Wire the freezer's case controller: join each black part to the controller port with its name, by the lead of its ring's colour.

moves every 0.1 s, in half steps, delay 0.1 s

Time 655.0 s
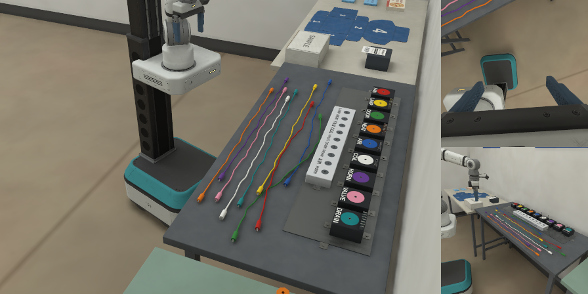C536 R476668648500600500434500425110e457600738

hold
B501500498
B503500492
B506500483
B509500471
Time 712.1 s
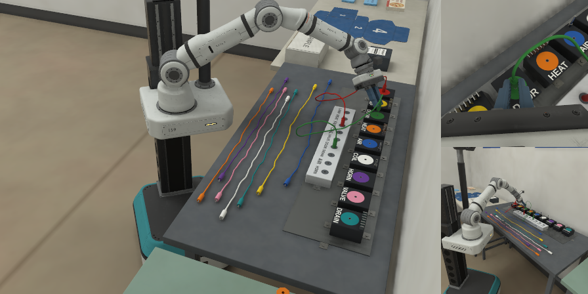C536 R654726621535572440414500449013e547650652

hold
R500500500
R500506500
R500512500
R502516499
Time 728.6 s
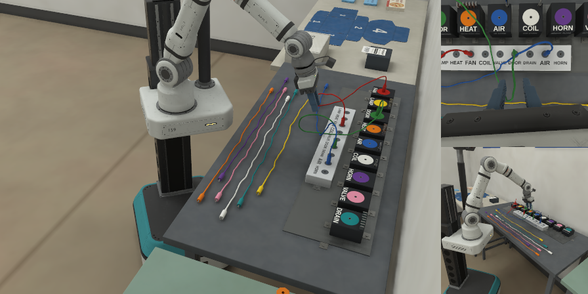C536 R586704584531595489465500406029e495608630

R534496620525556537500
R535498627530558534500
R537500630533558532500
R537498630536558528500
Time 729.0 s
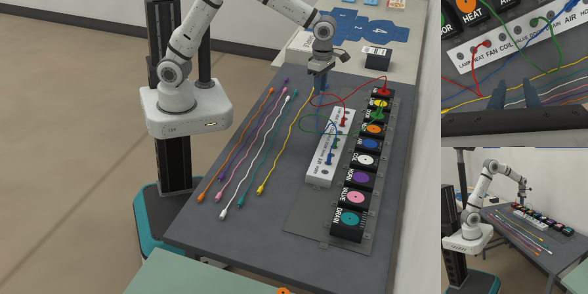C536 R593703609502600498431500428029e508614635

R539500629540558524500
R538508628543558520500
R539516627545558516500
R540528624547558511500
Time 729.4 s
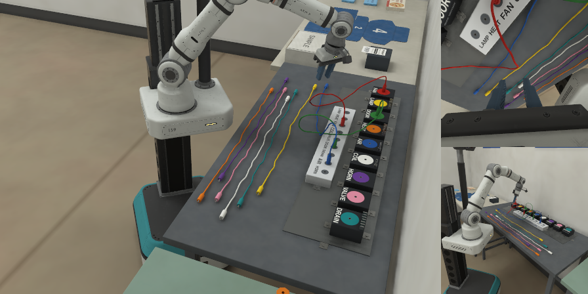C536 R601703637489596527407500462029e520621637

R541540621546556505500
R540552619546556500500
R538560616544556497500
R536566608542554493500
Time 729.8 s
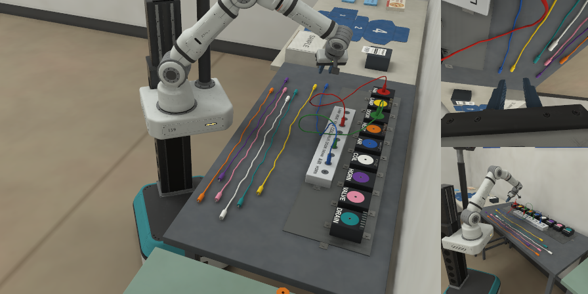C536 R609711664501581559400500502029e525625640

R533568594536548492500
R528572571527540492500
R520572549520530491500
R513566527512520493500
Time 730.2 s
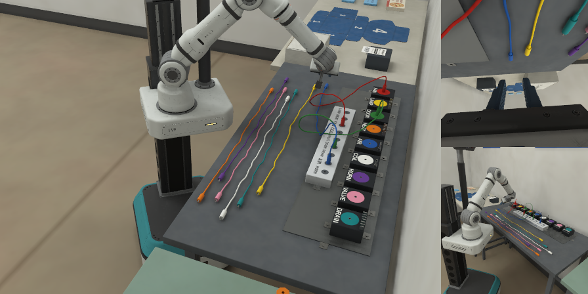C536 R615725685526563573406499534029e530629645

R508554511507512496500
R505538504
R500522500
R499508498
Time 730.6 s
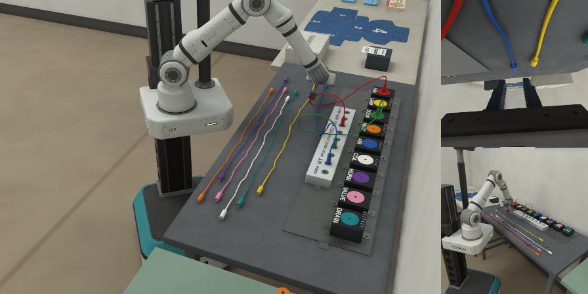C536 R617737689535557574409500542029e535634647

R499502498
hold
hold
R504502507500500500492
R509508516
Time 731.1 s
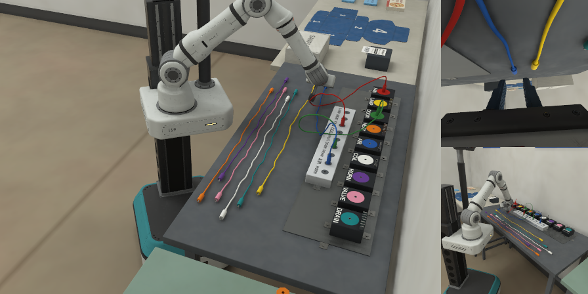C536 R617738689535557574410500543029e536635647

R515514531500498500500
R519518540
R520520541500498500500
R516524534500498500500
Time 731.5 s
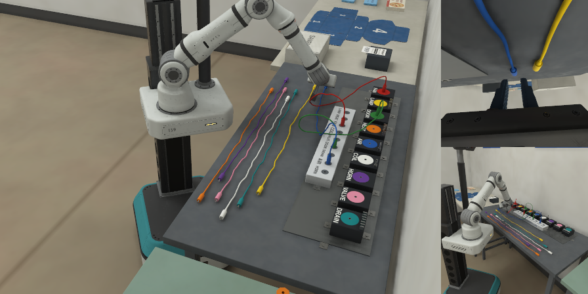C536 R620741695534557575409500542021e539638650

R511524524
R506522515
R504514507
R502510504
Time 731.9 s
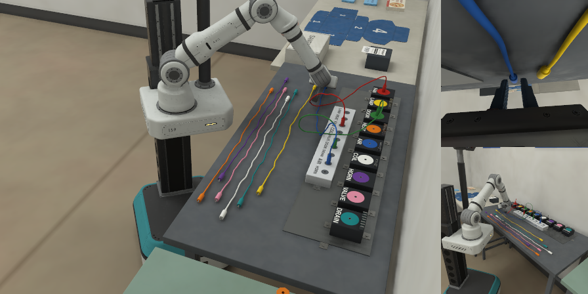C536 R623746701533557575409500541021e542643653

hold
hold
hold
hold
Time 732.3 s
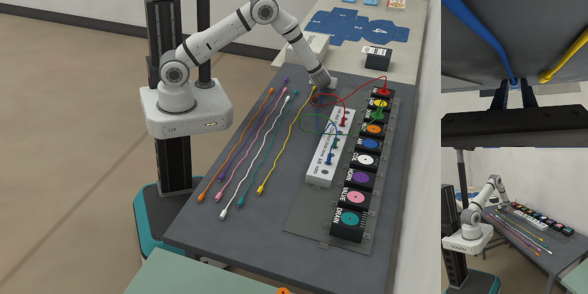C536 R623747701534557575409500541021e543644653

R500500500500498500479
hold
hold
hold
hold
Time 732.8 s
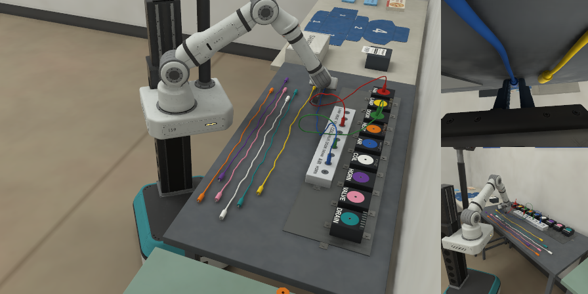C536 R623747701533557575408500540013e543644653

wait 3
R496490500
R489482501
R476470502
R459460500
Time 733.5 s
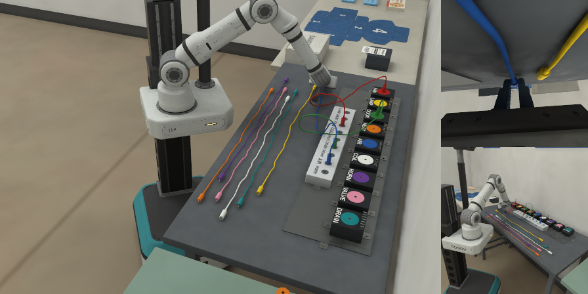C536 R622745701533557575408500540013e542642653

R437448493
R418442488
R402442476498496501500
R397444461496494502500
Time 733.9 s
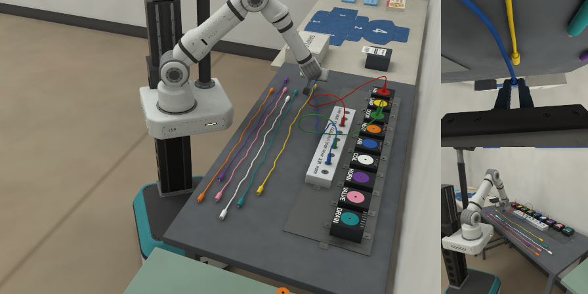C536 R610735700533557575409500541013e532630653

R403444444493488504500
R413442429489482504500
R427440412485474506500
R440438398483470507500
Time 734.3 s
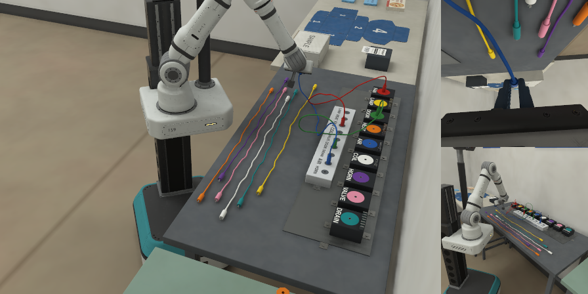C536 R589723689527561574406501533013e514616647

R453440389478468505500
R465446385473468505500
R487454384466468505500
R514464383461468503500
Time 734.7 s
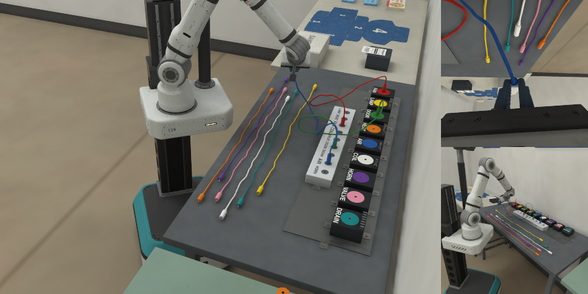C536 R578711666509573568401501512013e502610640

R542478381453470501500
R565488380446474497500
R582494380442474493500
R590498378438474491500
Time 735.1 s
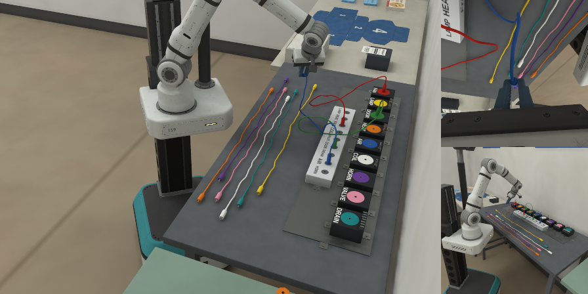C536 R585705642496591541400500490013e506612637

R594500376439476488500
R596500375439476485500
R596498375439474481500
R595498378440474478500
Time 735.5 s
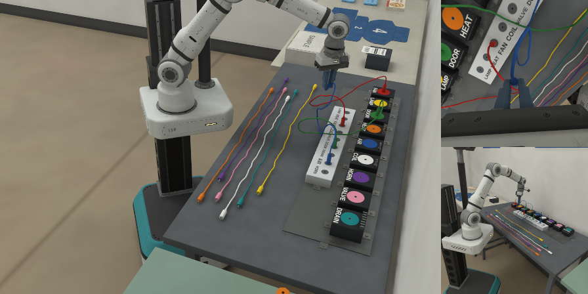C536 R604704616500600499404500472013e517619636

R592504381445476478500
R586512387449478478500
R574530402459480479500
R561548419468484483500
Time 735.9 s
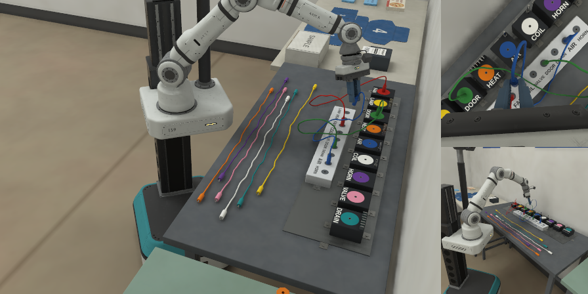C536 R623705591518591463410500456013e526626633

R544564439479490486500
R531574456489494492500
R519566472495498496500
R513554482
